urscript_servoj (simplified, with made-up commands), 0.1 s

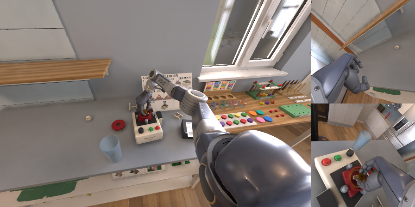R joints 31 82 -77 27 111 -97 -102, 595 -275 149, 0 0 -100, -16 99 0, 22, tips 15 27 124, 24 64 126, 6 64 126, -10 41 66, -22 39 60. L joints 69 66 -47 121 50 -91 29, 481 319 333, 34 3 -94, -94 -8 -34, 15, tips 17 -25 106, 17 -68 108, 6 -44 74, -10 -40 66, -21 -39 59. Torso joints 604. Base. Head -33 39. Camera 106 -46 655, 65 -42 -64, -54 -84 0
right: servoj([0.5417, 1.4337, -1.3473, 0.4706, 1.9443, -1.6982, -1.7812])
right: rq_move(197)
right: set_thumb([0.015, 0.027, 0.124])
right: set_index([0.024, 0.064, 0.126])
right: set_middle([0.006, 0.064, 0.126])
right: set_ring([-0.010, 0.041, 0.066])
right: set_little([-0.022, 0.039, 0.060])
left: servoj([1.2005, 1.1448, -0.8247, 2.1116, 0.8698, -1.5883, 0.5009])
left: rq_move(214)
left: set_thumb([0.017, -0.025, 0.106])
left: set_index([0.017, -0.068, 0.108])
left: set_middle([0.006, -0.044, 0.074])
left: set_ring([-0.010, -0.040, 0.066])
left: set_little([-0.021, -0.039, 0.059])
set_torso([0.604])
set_base([0.000, 0.000, 0.0000])
set_head([-0.5728, 0.6887])

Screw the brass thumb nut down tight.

right: servoj([0.5926, 1.4195, -1.3380, 0.5558, 1.9402, -1.6406, -1.6772])
right: rq_move(210)
right: set_thumb([0.015, 0.026, 0.124])
right: set_index([0.024, 0.061, 0.125])
right: set_middle([0.006, 0.060, 0.126])
right: set_little([-0.021, 0.039, 0.060])
left: set_index([0.017, -0.068, 0.107])
left: set_little([-0.021, -0.039, 0.058])
set_base([0.000, 0.000, -0.0001])
